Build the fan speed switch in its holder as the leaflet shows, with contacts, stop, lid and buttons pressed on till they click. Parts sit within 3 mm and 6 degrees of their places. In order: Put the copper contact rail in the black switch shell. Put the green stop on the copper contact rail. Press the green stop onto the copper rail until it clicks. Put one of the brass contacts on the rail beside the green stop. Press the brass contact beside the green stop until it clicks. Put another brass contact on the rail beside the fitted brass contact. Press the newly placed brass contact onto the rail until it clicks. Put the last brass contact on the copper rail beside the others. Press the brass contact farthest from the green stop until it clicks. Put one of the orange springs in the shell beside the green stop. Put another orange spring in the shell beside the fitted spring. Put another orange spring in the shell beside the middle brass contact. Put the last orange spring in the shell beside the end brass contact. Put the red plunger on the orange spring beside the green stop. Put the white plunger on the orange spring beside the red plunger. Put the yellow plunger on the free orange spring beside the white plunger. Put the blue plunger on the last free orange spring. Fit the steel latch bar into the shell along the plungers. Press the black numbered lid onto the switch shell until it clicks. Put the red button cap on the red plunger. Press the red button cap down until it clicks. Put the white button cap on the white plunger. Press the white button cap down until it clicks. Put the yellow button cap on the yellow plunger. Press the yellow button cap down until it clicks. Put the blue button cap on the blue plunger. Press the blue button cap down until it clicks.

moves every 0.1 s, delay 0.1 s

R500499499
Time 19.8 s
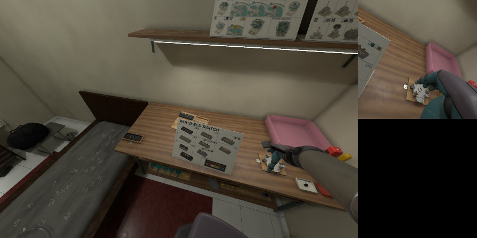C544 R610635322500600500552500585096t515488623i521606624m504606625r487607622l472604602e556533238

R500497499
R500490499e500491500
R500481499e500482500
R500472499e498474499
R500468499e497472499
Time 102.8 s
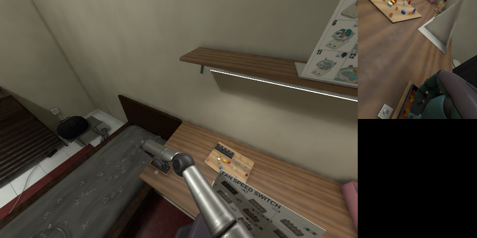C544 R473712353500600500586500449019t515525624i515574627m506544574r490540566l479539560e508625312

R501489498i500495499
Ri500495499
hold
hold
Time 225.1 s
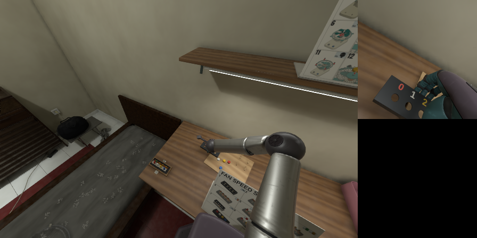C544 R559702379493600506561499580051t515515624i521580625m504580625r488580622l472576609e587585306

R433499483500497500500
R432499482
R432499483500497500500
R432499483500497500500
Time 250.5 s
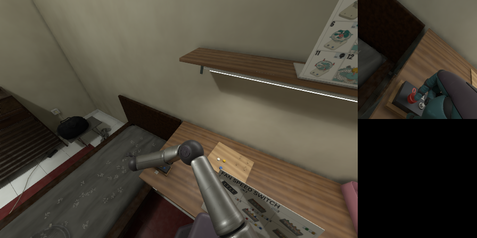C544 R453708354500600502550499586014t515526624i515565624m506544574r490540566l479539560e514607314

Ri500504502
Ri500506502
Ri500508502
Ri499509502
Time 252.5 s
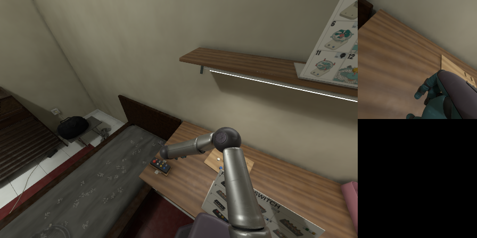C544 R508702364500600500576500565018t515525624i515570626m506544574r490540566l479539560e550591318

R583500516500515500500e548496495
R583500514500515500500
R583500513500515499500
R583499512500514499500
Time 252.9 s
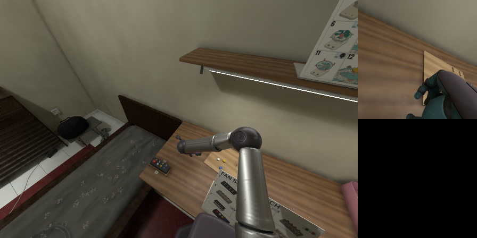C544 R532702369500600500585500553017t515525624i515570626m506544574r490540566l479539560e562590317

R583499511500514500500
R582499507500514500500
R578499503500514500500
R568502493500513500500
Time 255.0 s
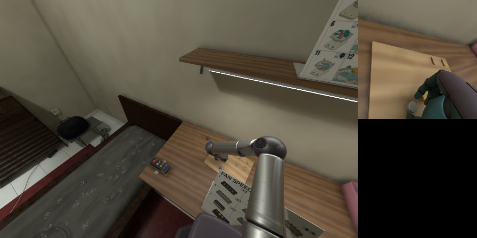C544 R579718368500600499598500522017t515525624i515570626m506544574r490540566l479539560e585598312

hold
hold
hold
Rt500504500i500494500
hold
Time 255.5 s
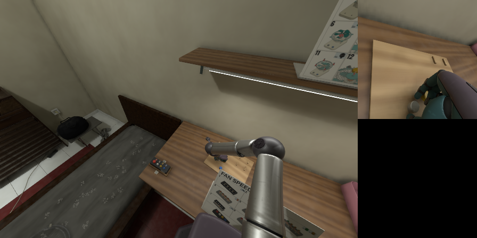C544 R579719368500600500598500522016t515525624i515569626m506544574r490540566l479539560e585599313

Rt500504500i500494500
Rt500504500i500494500
Ri500494500
Rt500499500i500498499
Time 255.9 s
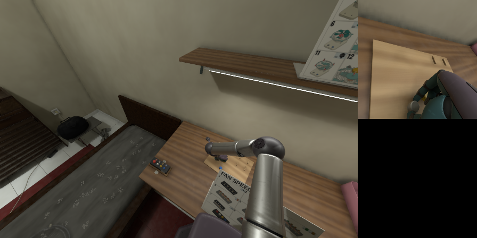C544 R579719368500600500598500522009t515529624i515563626m506544574r490540566l479539560e585599313

Rt500505499i501494498m500500499r500500499l500500499
Rt501511497i502489496m500500497r500500497l501500497
Rt501516495i502487495
R501497499i502487496m500500497r500500497l501501497
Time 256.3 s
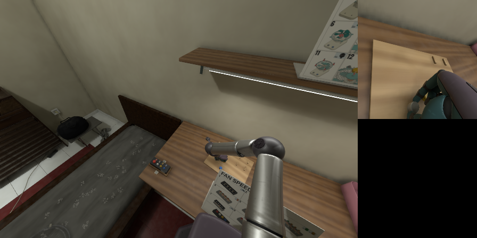C544 R579719368500600500598500522008t515529624i516560625m506544572r490540564l479539558e585599313

R501494499i502487496m500500497r500500497l501500497
R500486499i502486496m500500497l500500498
R499477499m500500497r500500497l500500498
R497465502501499500500
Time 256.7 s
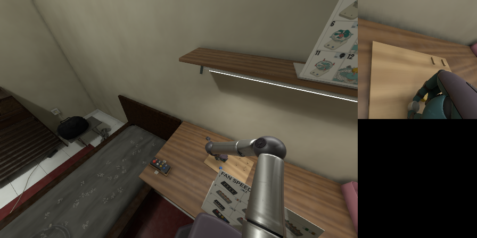C544 R579716368500600500597500522007t515531624i515561626m506544568r491540560l479539555e585597312

R491457506500498500500m500500497r500501497l500501498
R474461513500496500500t501511497i502487496m500500497l500501498
R454472518500494500500t501507499i501492498m500500497
R436485513500493500500t501505499i501493498r499501499l500501499e469502513
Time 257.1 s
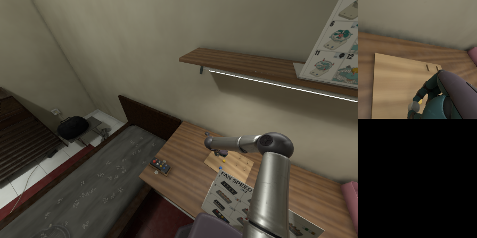C544 R572704372500600500597500526008t515530624i515561626m507544565r491541557l479540552e582589311

R425493504500493500500r499502500e464506515
R421497493500493500500e461507515
R420498488500493500500t500507498i501494498m500500501l500500501e458507514
R419499485500493500500e456508513
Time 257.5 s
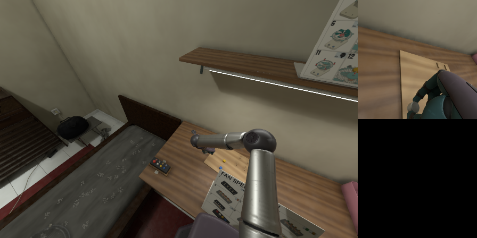C544 R550702372500600500594500533008t515529624i515561626m507544564r490543557l478541552e573590314

R419500484500493500500
R420499482500493500500
R420499481500493500500
R421499481501493500500
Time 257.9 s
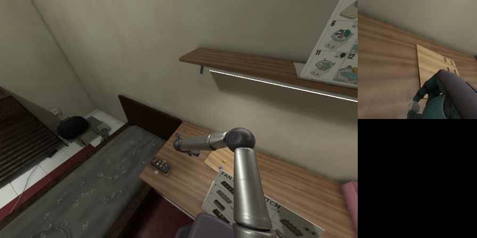C544 R524702367500600500592500540008t515530624i515561626m507544565r490543558l478541553e559593318

R420499481501492500500t501507499i501492498
R420499481500493500500m500500499l501500500
R421499481500493500500t501508498l501500499
R423499481500493501500r500500499
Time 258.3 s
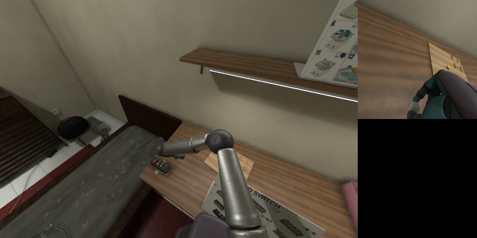C544 R497701361501600500588499548008t515530624i515561626m507544565r490543558l478541553e542596319

R428500482500493501500t501509497i501491497m500501499
R435499485500494501500t501509498r500500499l500501499
R443500487500495500500m500500499
R455504491501496500500t501507499i501493498
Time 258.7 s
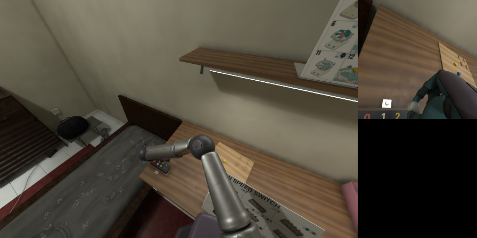C544 R471702356500600500584500555008t515530624i515561625m507545564r490543557l478542551e521603316

R466509493501497500500i501494498l500500501
R480512496m500500501r500500501l500499501
R491512497
R497508499
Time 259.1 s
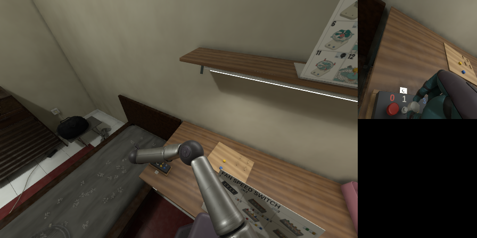C544 R462705354501600500582499557008t516530625i515561625m507545564r490543557l478541552e514608314

R500504499
hold
hold
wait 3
R501499500
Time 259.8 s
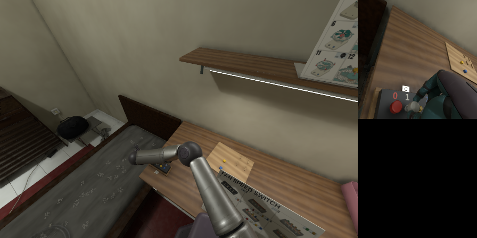C544 R462706354500600501582499557008t516530625i515561625m507545564r490543558l478541552e513609314

R501499501
R501500501
R501503501
R501505500
R500507499
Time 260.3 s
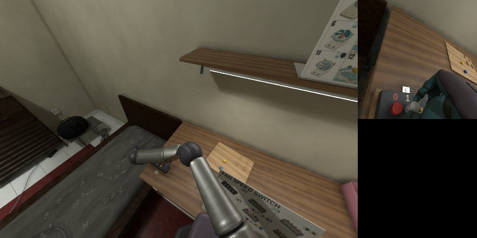C544 R462707355500600501582499557008t516530625i515561625m507545564r490543558l478541552e513609314

R500507498
R500506498
hold
hold
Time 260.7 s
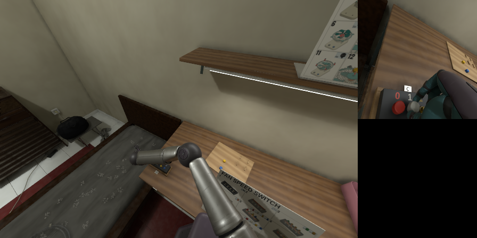C544 R462709355500600500582499557008t516530625i515561625m507545564r490543558l478541552e513611314

hold
Rt500505499i501495499m500500501
Rt500502500i500498500
Rt500499500i500501500m500500499
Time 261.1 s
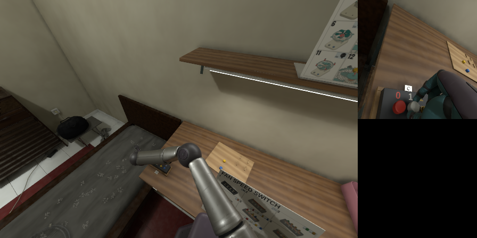C544 R462710355500600501582499557009t516530625i516562626m507545565r490543558l478541552e513612314

Rt500497500i499503500m500500499
Rt500495500i500505500
Rt500495500i500506500m500501503r500498503l501499503
Rt500498500i500504500m499501504r500498504l500499503
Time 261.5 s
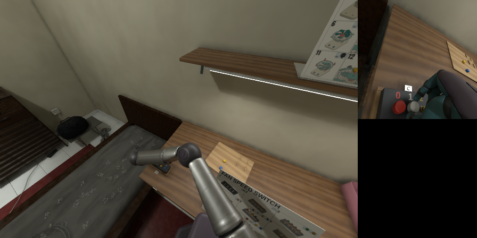C544 R462710355500600501582499557016t515525625i515567626m507545565r490542558l478541553e513611314

Rm499498507r500499503
R501498499m500498506r500500502l500500502
R501491499m500500503r500500502
R500484498m500500502r500500502l501500502
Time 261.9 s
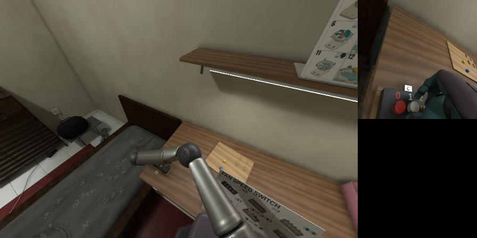C544 R462709355500600501582499557017t515525625i515569626m506543571r490541562l478540556e513611314

R494484493m500500502r500500502
R489490488m500500502r500500502l500500502
R487496487499499500500m500500502r500500502
R489500489r500500502
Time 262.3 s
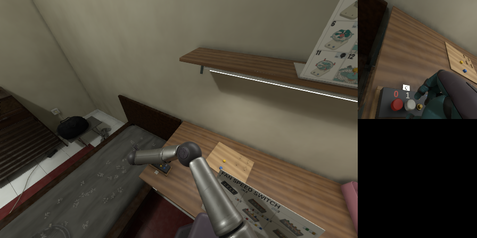C544 R459705352500600500582500557017t515525625i515569626m506544573r490541565l478540558e512609313

R494503493l501500501
R498505496
R501507498l501499501
R502509500r500499500
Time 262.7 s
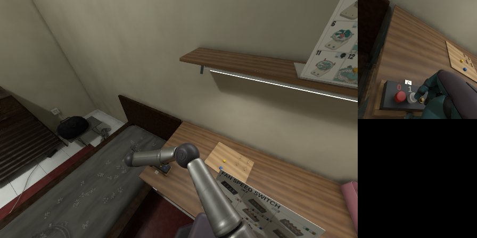C544 R458707351500600500582500557017t515525625i515569626m506543574r490541566l479540559e510610313

R502511500
R502513499
R501513498i500501500
R501513498499500501500
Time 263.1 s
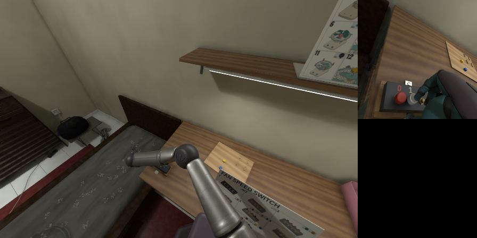C544 R458707352501600501582499557015t515525625i515566625m506543574r490540566l479539560e510611313

Ri500503501
Ri500504502
Ri500505502
Ri500506502
R500511497
R500504497i500507503
R501493497i500508503
